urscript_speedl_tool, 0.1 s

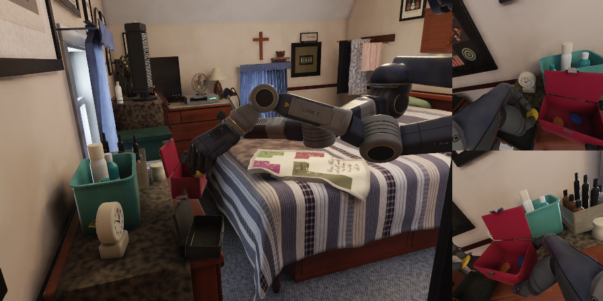R -117 338 853, -6 53 -84, -100 0 7, 80, tips 15 2 125, 24 102 126, 6 91 126, -10 43 56, -22 42 51. L -82 270 721, -31 91 27, 81 10 58, 3, tips 15 -34 124, 16 -61 125, 6 -44 67, -10 -41 60, -21 -40 54. Camera 1365, -2 29 96, 100 5 0

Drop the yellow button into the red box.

speedl(in_tool([0.000, 0.000, 0.000, 0.00, 0.00, 0.00]), a=5) # right
rq_move(84) # right
set_thumb([0.000, 0.000, 0.000]) # right
set_index([0.000, 0.000, 0.000]) # right
set_middle([0.000, 0.000, 0.000]) # right
set_ring([0.000, 0.000, 0.000]) # right
set_little([0.000, 0.000, 0.000]) # right
speedl(in_tool([0.126, 0.023, 0.026, 0.21, 0.50, -0.03]), a=5) # left
rq_move(255) # left
set_thumb([0.000, 0.000, 0.000]) # left
set_index([0.000, 0.000, 0.000]) # left
set_middle([0.000, 0.000, 0.000]) # left
set_ring([0.000, 0.000, 0.000]) # left
set_little([0.000, 0.000, 0.000]) # left
